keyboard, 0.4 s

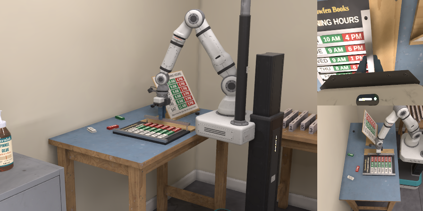R 21 603 2206, 0 100 0, 56 0 83, 20. Base. Camera 669, 0 24 97, 100 0 0

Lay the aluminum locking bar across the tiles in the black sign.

> f4 j1 x20
